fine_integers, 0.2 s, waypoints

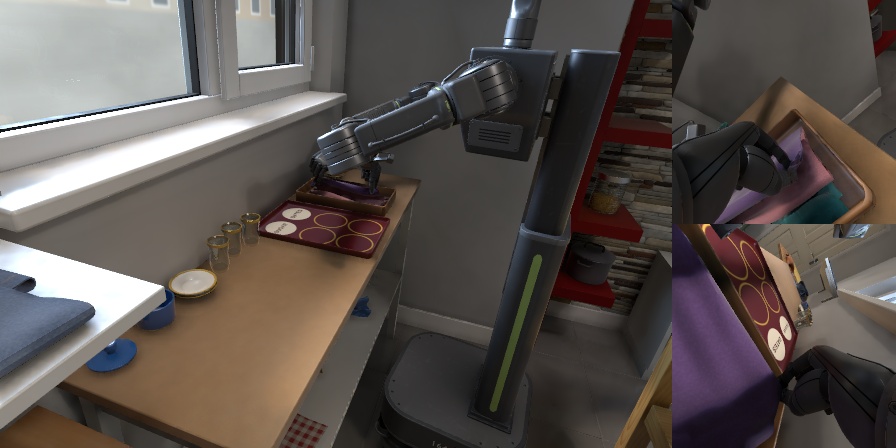R 577 -2 63, 39 15 -91, -14 98 11, 0, tips 9 44 100, 19 39 102, 5 38 53, -9 36 47, -18 35 42. L 389 -28 64, -1 4 -100, -14 99 4, 0, tips 14 -33 103, 15 -45 103, 5 -38 53, -8 -36 47, -19 -35 43. Base. Camera -54 1107 514, 40 -81 -43, -88 -47 5
57735,-184,6260,-1620,27217,1842,0,882,4374,9977,1873,3927,10217,508,3805,5274,-853,3587,4725,-1836,3496,4248,38852,-2778,6404,2184,-31311,-695,0,1376,-3344,10348,1531,-4507,10348,530,-3768,5313,-814,-3572,4734,-1861,-3545,4284,0,0,0

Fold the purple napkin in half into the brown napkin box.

57525,1312,4867,-1510,27185,2374,0,1430,4770,9790,1675,3203,9817,506,3809,5276,-895,3558,4714,-1811,3497,4237,38658,-1255,4995,2099,-31235,-1590,0,1432,-4809,9744,1623,-3430,9864,527,-3769,5303,-818,-3580,4722,-1819,-3472,4338,0,5,4
